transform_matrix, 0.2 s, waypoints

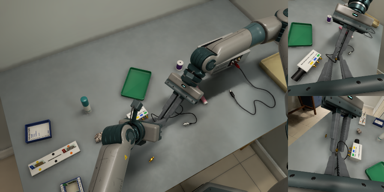R 445 -314 829, 36 61 -71, 86 -51 0, 8. L 458 -292 843, -36 -61 -71, -92 13 36, 24. Camera 459 63 1596, 8 -51 -86, -97 -22 3
right matrix: 0.361 0.861 0.359 0.445 0.606 -0.509 0.612 -0.314 0.709 -0.003 -0.705 0.829; gripper: 0.008
left matrix: 0.128 -0.924 -0.360 0.458 -0.784 0.129 -0.608 -0.292 0.608 0.360 -0.708 0.843; gripper: 0.024

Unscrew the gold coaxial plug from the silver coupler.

right matrix: 0.361 0.861 0.358 0.445 0.606 -0.508 0.612 -0.314 0.709 -0.003 -0.705 0.829; gripper: 0.000
left matrix: 0.127 -0.924 -0.361 0.458 -0.784 0.129 -0.607 -0.291 0.607 0.360 -0.708 0.843; gripper: 0.000
